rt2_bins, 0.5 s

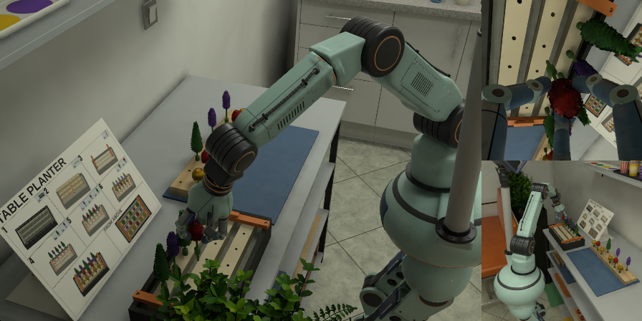R 452 472 195, 33 -1 -95, 93 -17 32, 27, tips 0 -21 146, 19 11 146, -19 11 146. Base. Camera 80 1215 981, 28 -76 -59, -94 -34 0

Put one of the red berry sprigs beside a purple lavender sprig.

0 129 137 114 128 128 128 232 128 128 128 128 128 128 128 128 128 128 128 128
